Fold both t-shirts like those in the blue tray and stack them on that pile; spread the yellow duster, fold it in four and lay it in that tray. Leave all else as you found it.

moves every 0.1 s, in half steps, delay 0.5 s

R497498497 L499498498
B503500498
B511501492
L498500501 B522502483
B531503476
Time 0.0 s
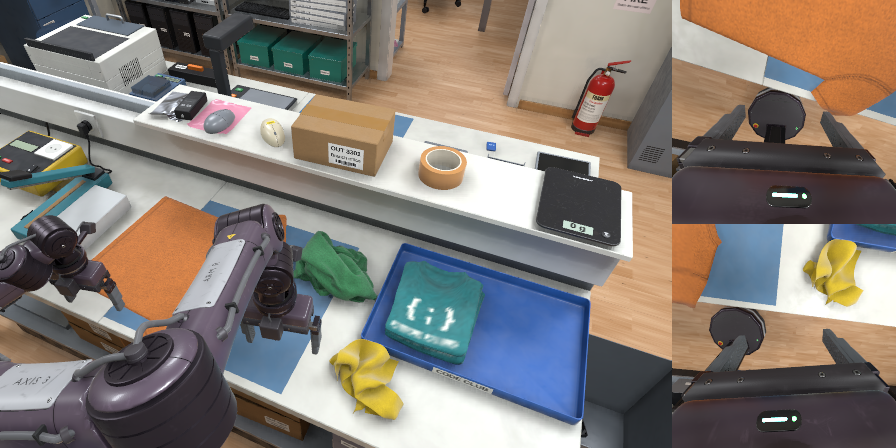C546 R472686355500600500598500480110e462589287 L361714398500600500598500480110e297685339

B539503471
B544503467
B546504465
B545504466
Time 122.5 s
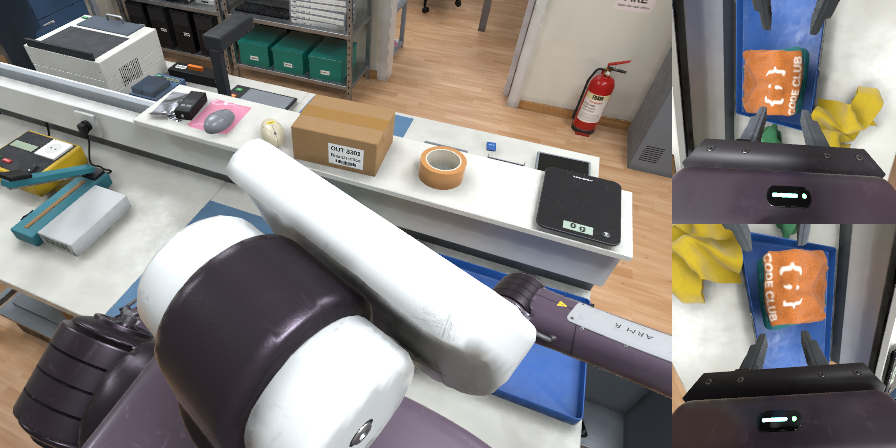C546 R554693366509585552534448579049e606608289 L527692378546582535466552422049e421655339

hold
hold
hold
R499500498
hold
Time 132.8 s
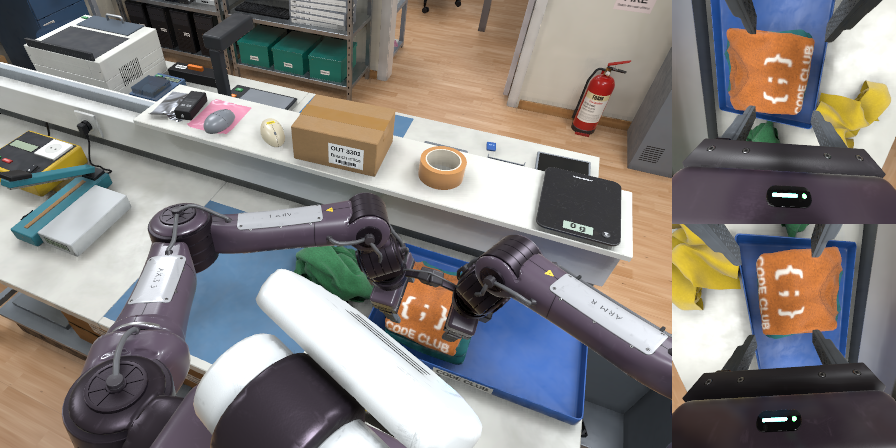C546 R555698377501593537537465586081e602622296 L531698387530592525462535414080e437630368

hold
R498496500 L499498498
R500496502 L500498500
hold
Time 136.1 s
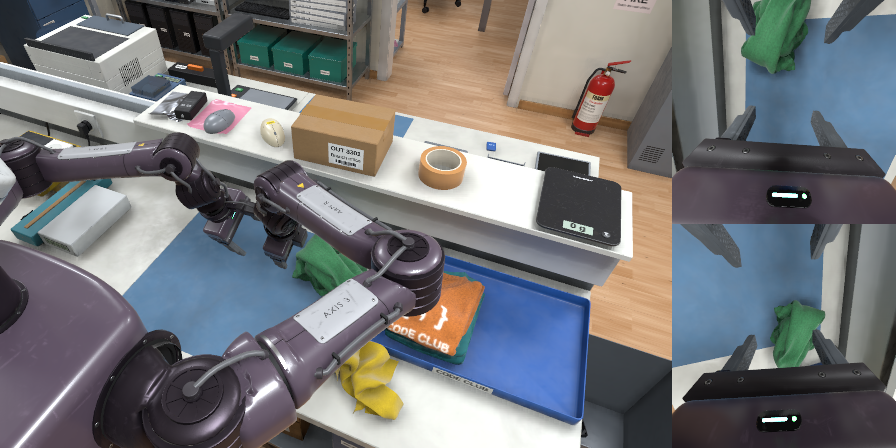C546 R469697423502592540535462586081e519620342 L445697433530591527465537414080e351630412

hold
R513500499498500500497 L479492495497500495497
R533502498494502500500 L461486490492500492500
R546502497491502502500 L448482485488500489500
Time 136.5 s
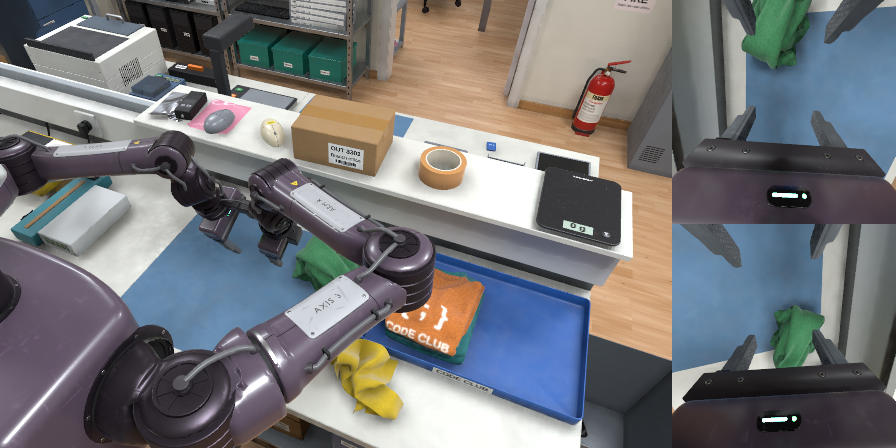C546 R468697424501592540535462586081e517620343 L444697434530591527465537414080e349630413

R554502499489502501500 L439480482487500486500
R560506499489502501493 L430476482486500484490
R563508498489502501489 L426474483482498483485
R561510497487502501500 L422474482482498481500
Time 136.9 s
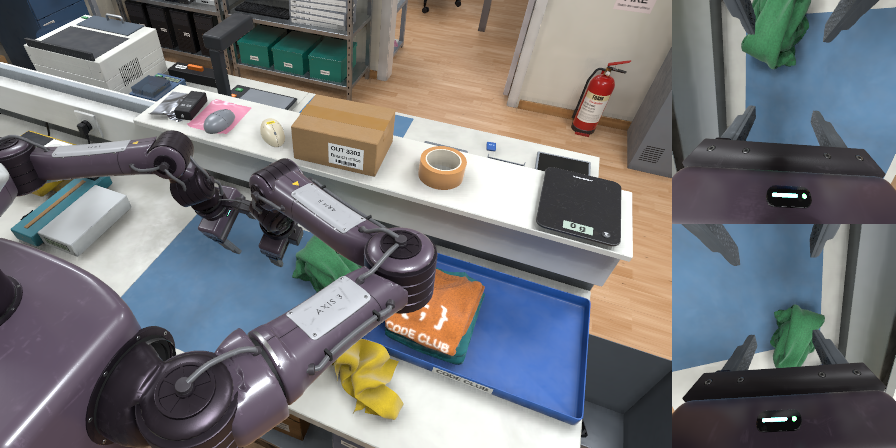C546 R469697424501592539535463586081e518620343 L442696433531591527465537414080e347630413

R563510498487502501500 L420472482483498479500
R557510496487502501500 L422472482483500479500
R551510495488502499500 L424472483483500479500
R545512495490502499500 L427474485485498480500
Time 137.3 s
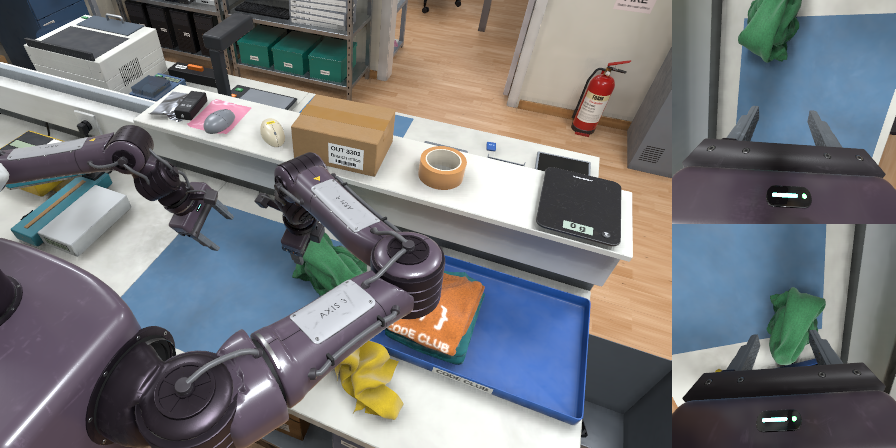C546 R481698424501595532537470588071e519619341 L429692430540590518469532411068e328630408

R539516493490502499500 L431474488487496478497
R535524492490500499500 L429472488485496478500
R535530492490500499500 L425472487484496475500
R533536492489500501500 L424470489484496473500
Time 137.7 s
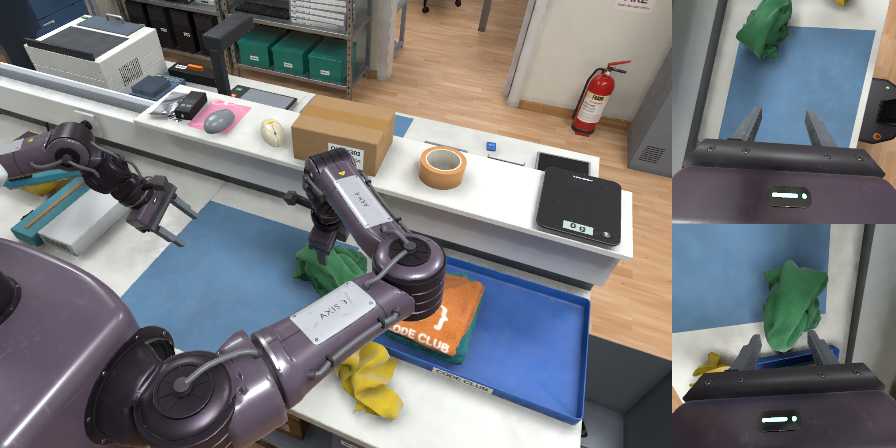C546 R494701424500597523539479590067e520619340 L412686427553584508475525406062e306627394

R531538491489500501500 L424470489484496473500
R529542491492500500500 L426470491484496473500e483476444
R527542492492500500500 L430472492484496473500e485486453
R524540494492502500500 L436474492486496476500
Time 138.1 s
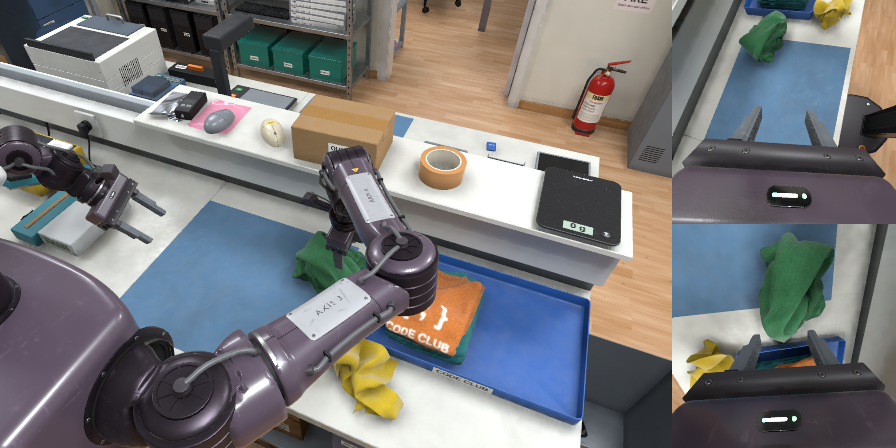C546 R503705424501599515539486591067e518620343 L396680424566575500480518404062e291619376

R520536495494502500500 L442476491487498480500
R514530493494500499500 L454480492490498483500
R510522494 L469484494491498485500
R505512495 L483492496
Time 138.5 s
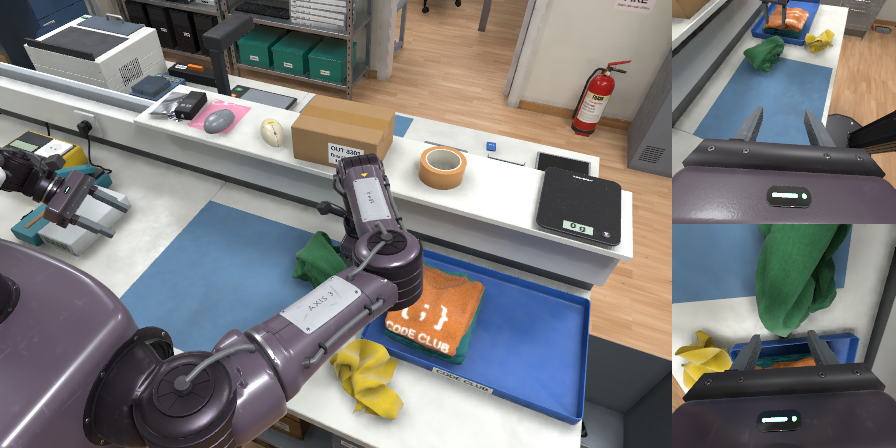C546 R509713423500600507539494592067e514624347 L379674422580560495486509401059e285611360

R503502495500500500500
hold
L503498497
hold
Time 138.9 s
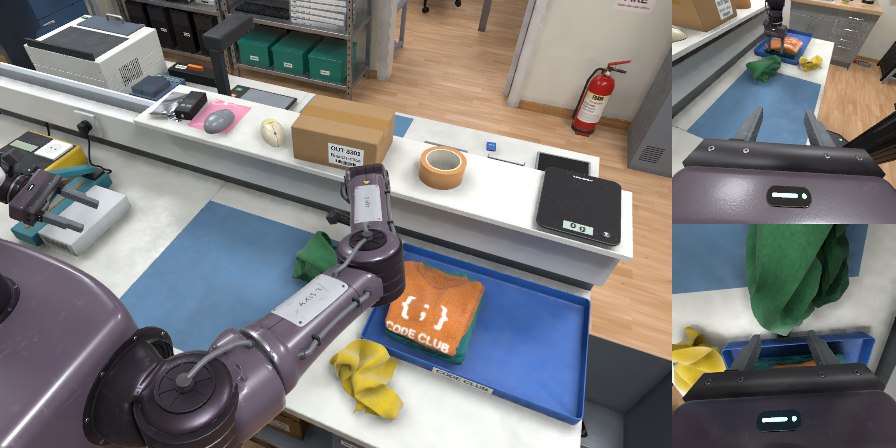C546 R514722422500600501540499592067e508628352 L366669421589545492490502401059e283608352

hold
R501500496
L503498497
hold
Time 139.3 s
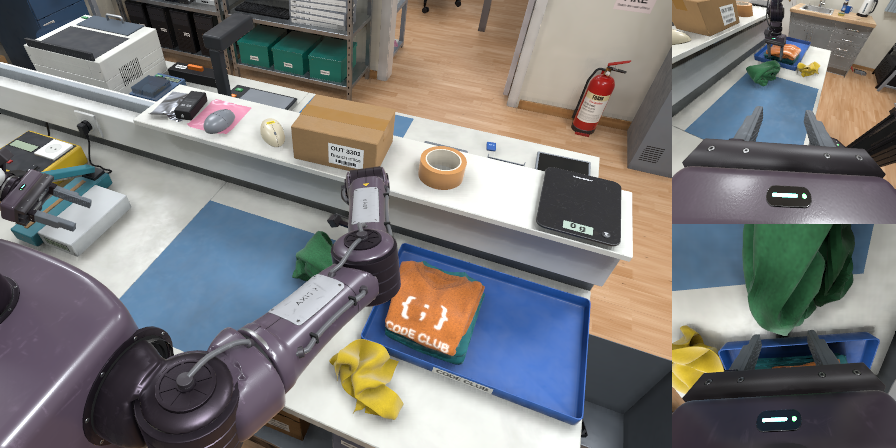C546 R515723422500600500540500592067e507629352 L363668421590542491490500400059e283608351

hold
hold
R501510494500500500493
R502520490500500500486
R505526489
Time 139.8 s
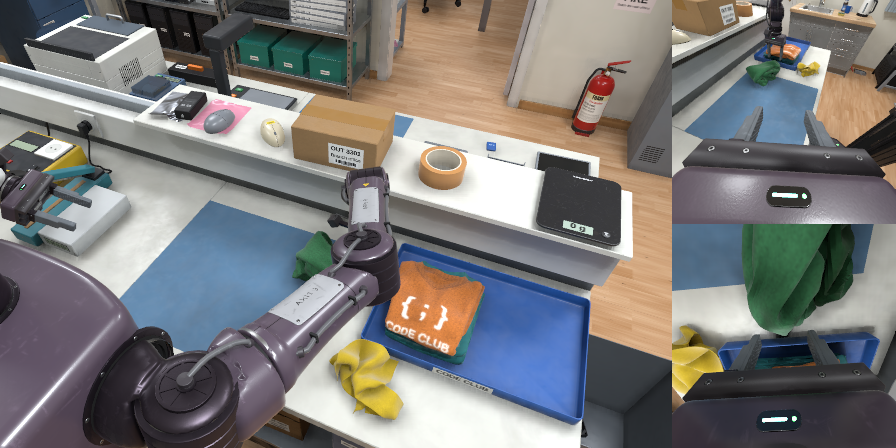C546 R515724422500600500540500592067e507629352 L364668421590542491490500400059e283608351

R507530489500500500480
R504532491
R504530491
R504528491
R503524495
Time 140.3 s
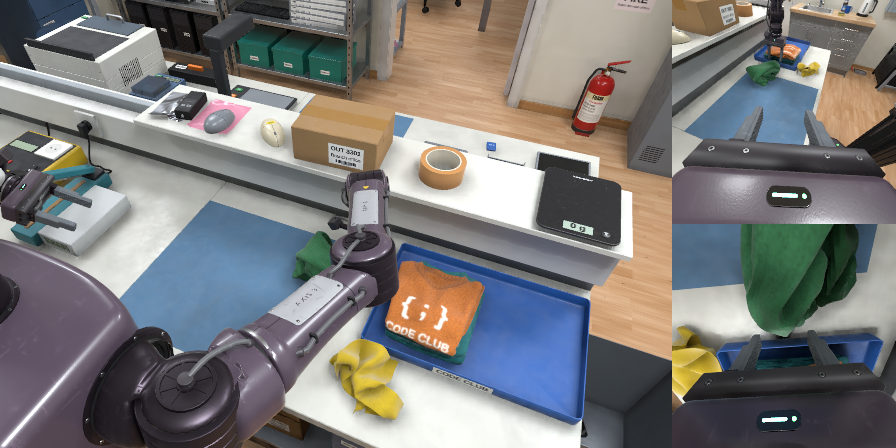C546 R515726421500600500540500592067e507630352 L364668421590542491490500400059e283608351

R501522494
R501518494
R501518496500500500497
R501516496
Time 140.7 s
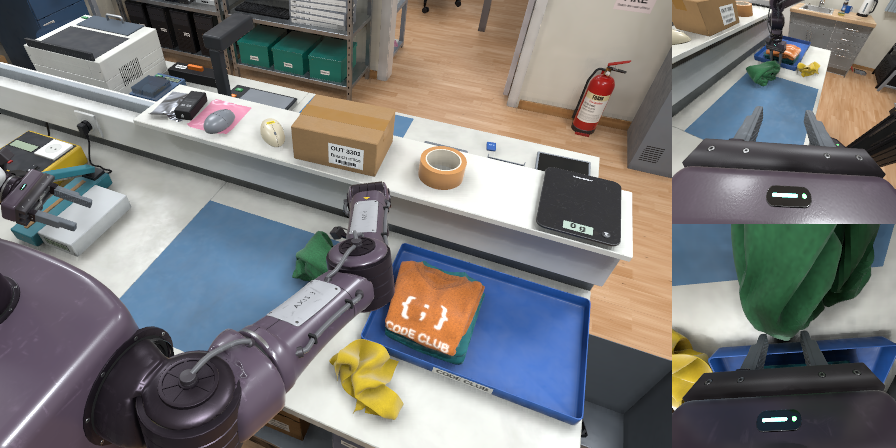C546 R516733420500600500540500592047e505634353 L364668421590542491490500400059e283608351

R501512494
R501508494
hold
hold
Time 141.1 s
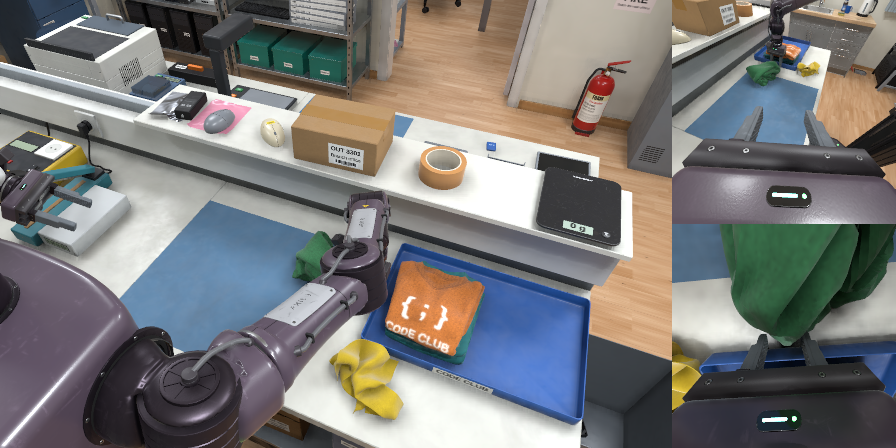C546 R517738420501600500540500592047e503637354 L364668421590542491490500400059e283608351

hold
hold
R499500496500502502503
hold
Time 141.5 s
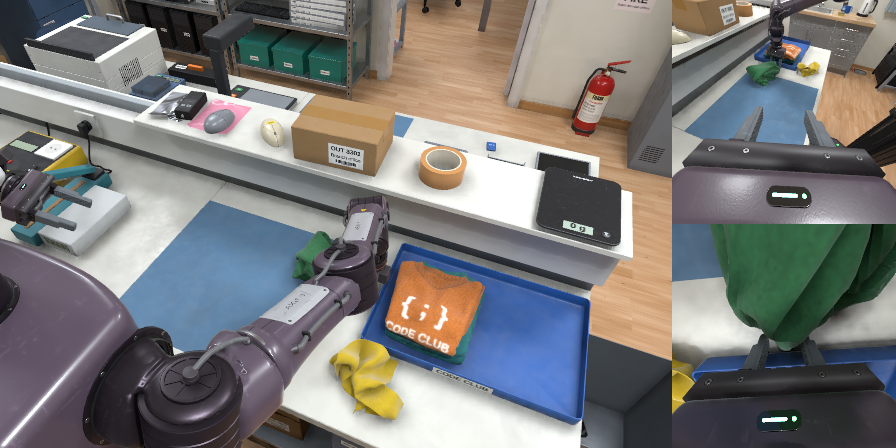C546 R517741420500600500540500592044e500639355 L364668421590542491490500400059e283608351

R500500494500500500500
hold
hold
R500500494500500500490
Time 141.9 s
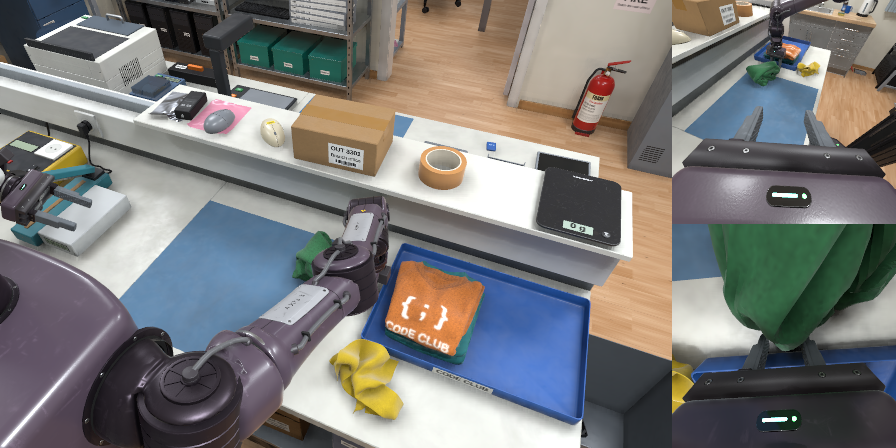C546 R517741420500600500540500592044e500639355 L364668421590542491490500400059e283608351

hold
hold
hold
hold
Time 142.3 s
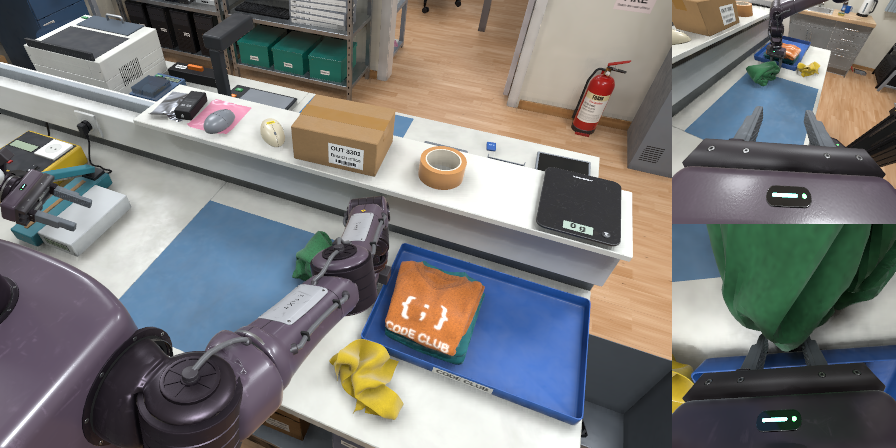C546 R517741420500600500540500592046e500639355 L364668421590542491490500400059e283608351

hold
R498498493500500500490
hold
hold
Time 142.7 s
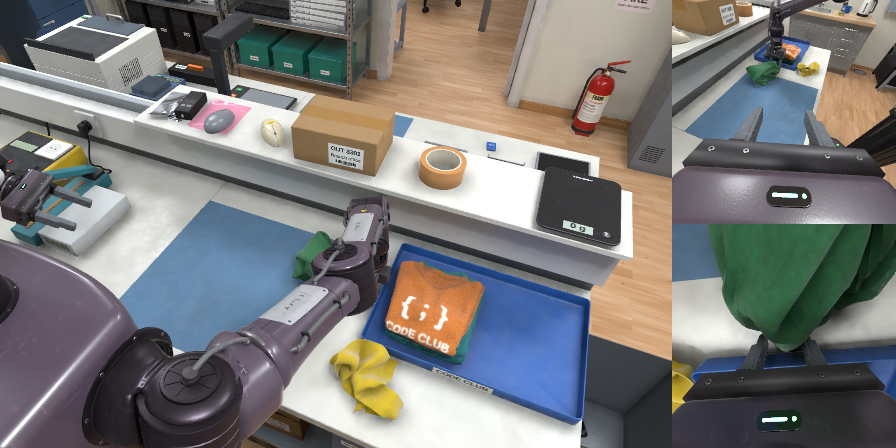C546 R517741420500600500540500592047e500639355 L364668421590542491490500400059e283608351

hold
R500500494500500500490
R500500494500500500490
hold
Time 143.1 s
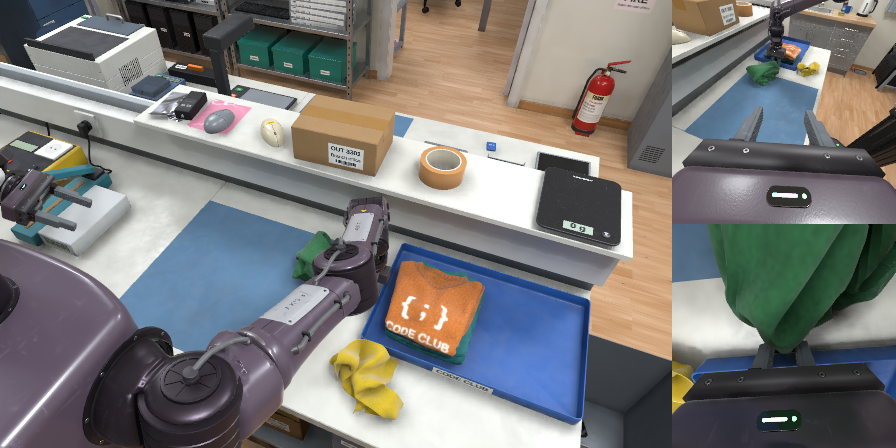C546 R517741420500600500540500592027e500639355 L364668421590542491490500400059e283608351

hold
R501498496500500500492
hold
R500500494
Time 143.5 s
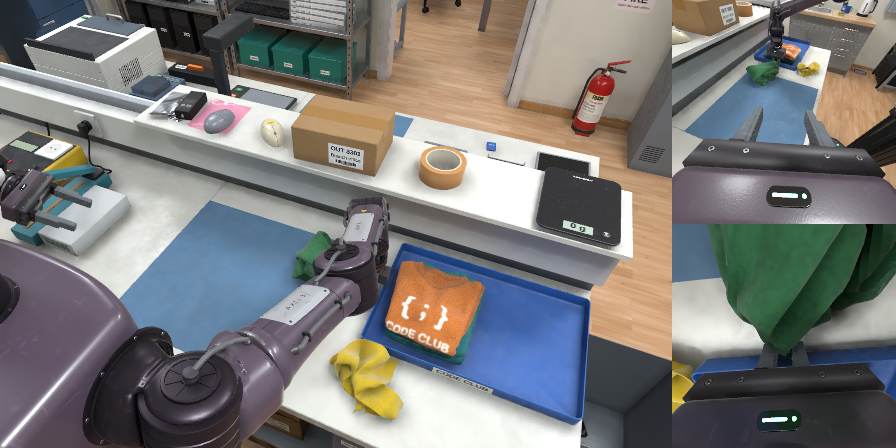C546 R517742420500600500540500592017e500639355 L364668421590542491490500400059e283608351

hold
hold
hold
R500498494500500500495
hold
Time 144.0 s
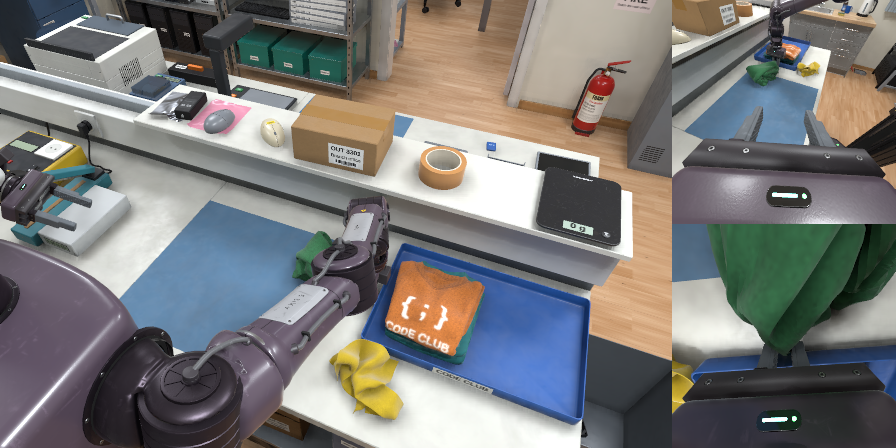C546 R517741420500600500540500592017e500639355 L364668421590542491490500400059e283608351

hold
hold
hold
hold
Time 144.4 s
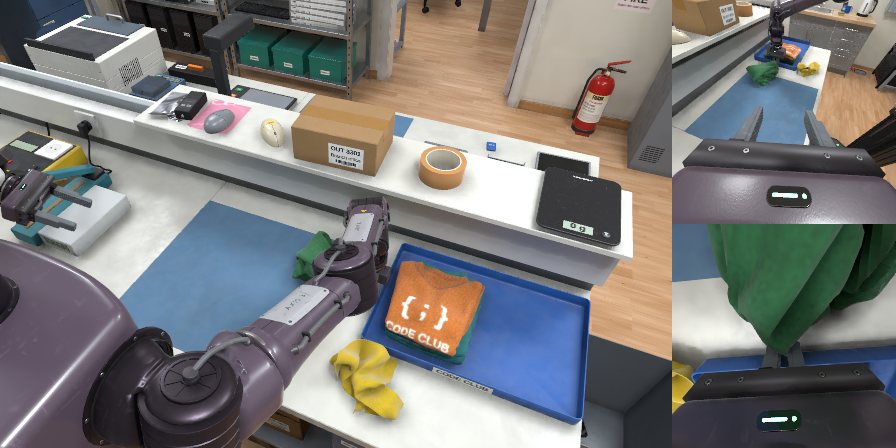C546 R517742420500600500540500592006e500639355 L364668421590542491490500400059e283608351

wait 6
R500500494
hold
hold
R495480495503500505500
R489458493504500509500e537468485
R487438495505498514500e540460479
R479426495506498516500
R474418495508500518500
R472418495509500521500
R468420496509500523500
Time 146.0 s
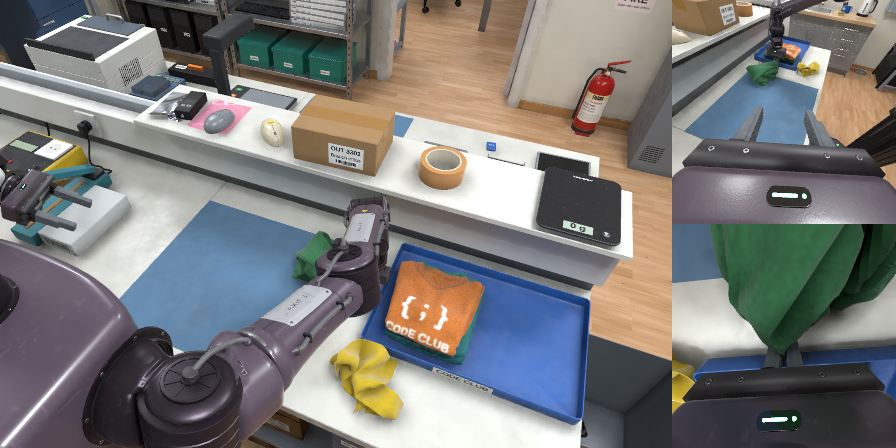C546 R516740420499600501540500592005e503638353 L364668421590542491490500400059e283608351

R466422495509502523500
R460420494511504523500
R453418492512506524500
R449414491514508526500
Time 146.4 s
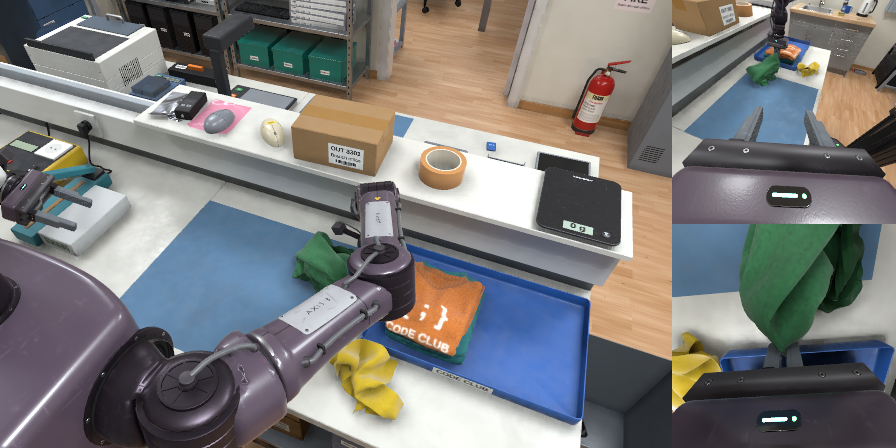C546 R512725419488599505540500592005e514630346 L364668421590542491490500400059e283608351

R445414490513508528500
R442414491513508528500e520494454
R440414491515510529500
R442412491515510529500
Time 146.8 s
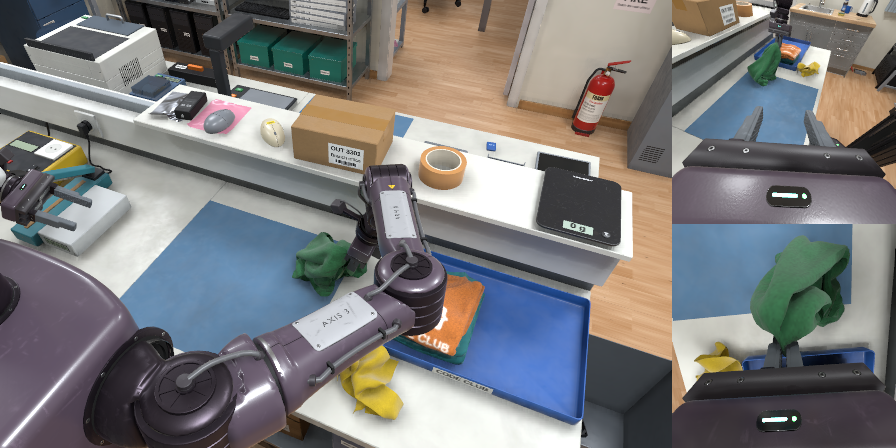C546 R504708419472595513541500591005e522625337 L364668421590542491490500400059e283608351

R444414492514510526500
R446414492514510524500
R449416491514510524500
R451414491515510522500
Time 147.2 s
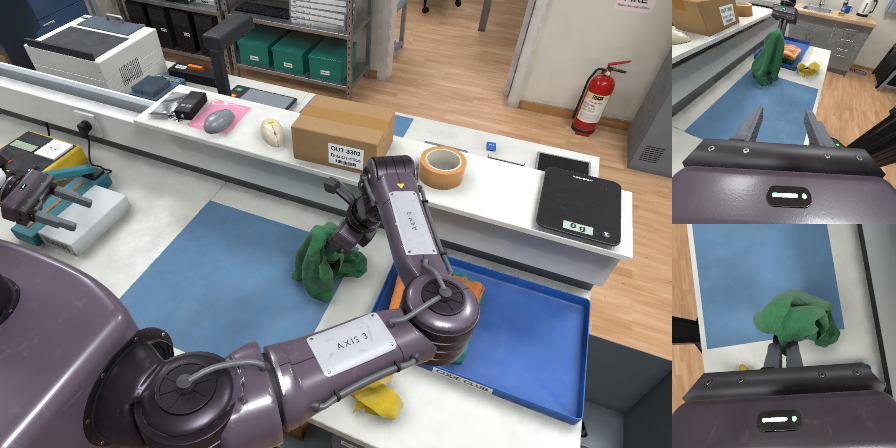C546 R494691418458588523547499589005e528623326 L364668421590542491490500400059e283608351

R451410491515510522500
R451406491517510521500e507496473
R449406491519510521500e506496470
R448402493519512521500
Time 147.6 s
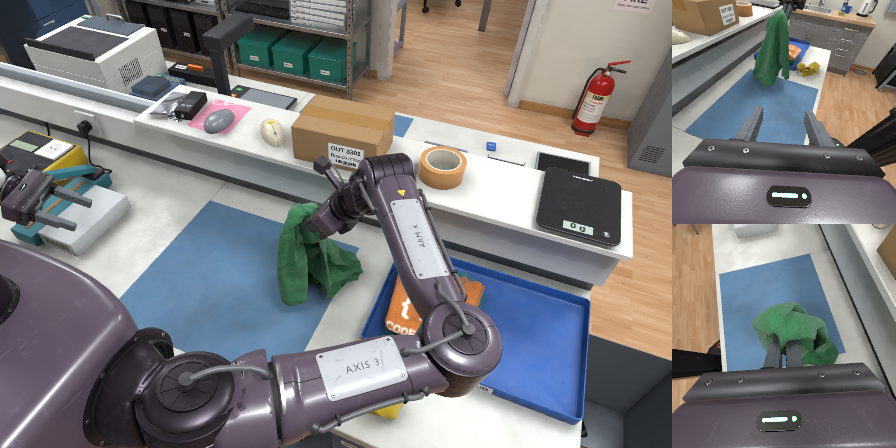C546 R479670416443573537555500584005e532625316 L364668421590542491490500400059e283608351

R448402493519512521500
R451404491520512520500
R453406492518514519500
R455408490518514519500
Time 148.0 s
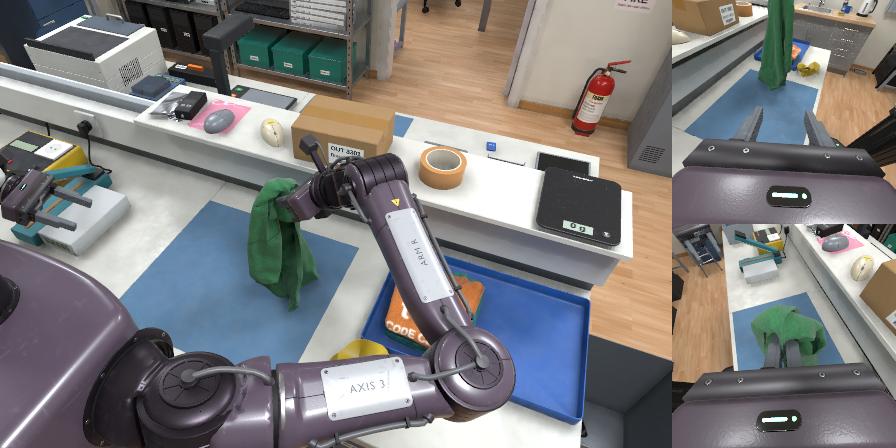C546 R468651415436558550561500579005e534625308 L364668421590542491490500400059e283608351

R457412491518512517500
R459420491517510515500e498490516
R463424492515510514500
R469434492513510514500
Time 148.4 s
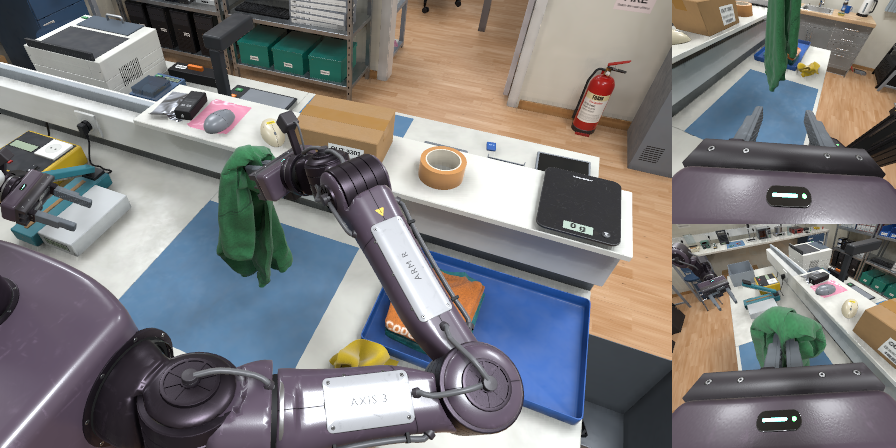C546 R457630414433540563568499573005e534625305 L364668421590542491490500400059e283608351

R473442491514510512500
R477450492512508509500
R483462494509506506500
R493478494
